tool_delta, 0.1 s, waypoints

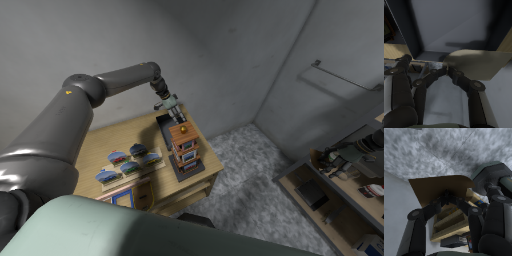R 672 614 294, -24 97 9, -35 0 -94, 0, tips 0 -11 143, 23 77 146, 0 6 146, -23 77 145. L -100 573 598, 32 95 5, -37 7 93, 0, tips 0 7 144, 23 -77 145, 0 -8 146, -23 -86 142. Base. Head 11 50. Camera 744, 0 77 64, 100 1 0

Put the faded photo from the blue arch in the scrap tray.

R498501500500500500500t500513494i500500500m500478488r500499500 L501501500500500500500t500492496i500500500m500512494r500497498 B501494490 E498500
